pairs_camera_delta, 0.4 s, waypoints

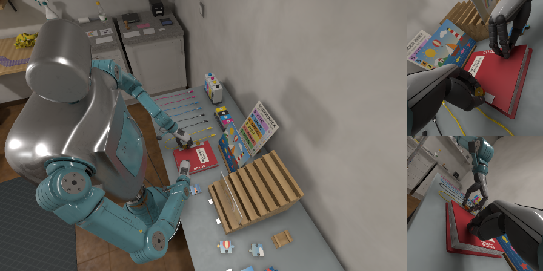R -94 172 1095, 7 10 99, 13 -99 9, 0, tips 15 48 122, 24 52 126, 7 52 126. L -111 61 1167, 0 59 81, -98 -18 13, 15, tips 18 -33 123, 24 -66 125, 6 -60 123. Base. Camera 1020, 1 -59 -80

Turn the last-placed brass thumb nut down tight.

R: position x=-1 y=+6 z=+6 rotation rx=-0.7 ry=-0.3 rz=-0.1 thumb thumb_x=+1 thumb_y=-1 thumb_z=+0 index index_x=-1 index_y=-4 index_z=-2 middle middle_x=-1 middle_y=-4 middle_z=-2 | L: position x=+0 y=+3 z=-2 rotation rx=-0.2 ry=+1.3 rz=+2.0 grip=-15 thumb thumb_x=-2 thumb_y=-19 thumb_z=-7 index index_x=-2 index_y=+13 index_z=-4 middle middle_x=+0 middle_y=+6 middle_z=-2 | base forward=+0 left=+0 turn_left=+0.0
